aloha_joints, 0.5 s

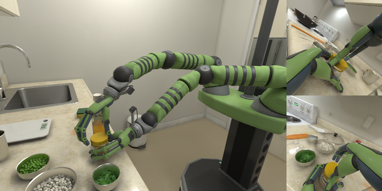R joints 1 80 49 41 -82 38 33, 913 33 71, 11 22 -97, 97 18 15, 78, tips 14 -6 144, 23 87 144, 6 87 144. L joints -47 103 -68 64 95 -23 53, 925 13 21, 91 -29 -30, -34 -93 -13, 63, tips 15 -3 147, 24 -81 145, 7 -82 145. Torso joints 536. Camera 1000 531 408, -44 -83 -34, -89 46 2
[-0.816, 1.798, -1.186, 1.121, 1.653, -0.405, 0.921, 0.53, 0.015, -0.003, 0.147, 0.024, -0.081, 0.145, 0.007, -0.082, 0.145, 0.014, 1.400, 0.857, 0.717, -1.426, 0.663, 0.583, 0.66, 0.014, -0.006, 0.144, 0.023, 0.087, 0.144, 0.006, 0.087, 0.144, 0.536]

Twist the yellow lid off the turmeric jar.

[-0.809, 1.793, -1.179, 1.112, 1.658, -0.397, 0.907, 0.41, 0.016, -0.021, 0.148, 0.021, -0.059, 0.140, 0.006, -0.071, 0.143, -0.137, 1.371, 0.620, 0.748, -1.707, 0.869, 1.403, 0.70, 0.015, -0.010, 0.143, 0.023, 0.087, 0.144, 0.006, 0.087, 0.144, 0.536]
